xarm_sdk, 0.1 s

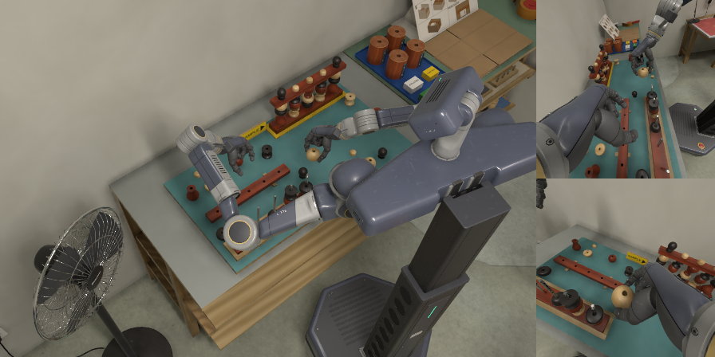R 422 128 233, -13 38 -91, 95 32 0, 27, tips 14 17 124, 15 73 125, 6 44 63, -10 42 56, -22 41 51. L 402 381 330, -33 -24 -91, -57 82 -1, 32, tips 15 -14 125, 15 -79 126, 6 -44 74, -10 -40 66, -22 -39 60. Base. Camera -514 718 1650, 52 -24 -82, -40 -92 1
right.set_servo_cartesian([421.8, 128.0, 233.2, -179.8, -24.0, 108.5])
right.set_gripper_position(237)
right.move_thumb(14.2, 17.0, 124.4)
right.move_index(15.4, 73.1, 125.4)
right.move_middle(6.3, 44.4, 63.3)
right.move_ring(-10.3, 41.9, 56.0)
right.move_little(-21.7, 41.3, 50.9)
left.set_servo_cartesian([401.7, 380.7, 330.3, -179.6, -24.1, -145.3])
left.set_gripper_position(283)
left.move_thumb(14.9, -14.4, 124.5)
left.move_index(15.1, -79.1, 125.8)
left.move_middle(6.3, -43.6, 74.4)
left.move_ring(-10.2, -40.0, 65.8)
left.move_little(-21.8, -38.6, 60.0)
base.move(0.0, 0.0, 0.0)

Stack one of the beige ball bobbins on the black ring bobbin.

right.set_servo_cartesian([389.4, 158.8, 245.6, -179.6, -24.5, 112.9])
right.set_gripper_position(106)
right.move_thumb(16.2, 31.0, 122.4)
right.move_index(16.3, 60.0, 123.4)
right.move_middle(6.3, 45.4, 62.3)
right.move_ring(-10.5, 42.1, 55.9)
right.move_little(-21.3, 41.3, 50.7)
left.set_servo_cartesian([401.6, 380.6, 330.6, -179.6, -24.1, -145.3])
left.set_gripper_position(279)
left.move_thumb(15.0, -14.3, 124.5)
left.move_index(15.2, -79.3, 125.8)
left.move_middle(6.3, -43.6, 74.5)
left.move_ring(-10.3, -39.9, 65.4)
left.move_little(-21.5, -38.6, 60.1)
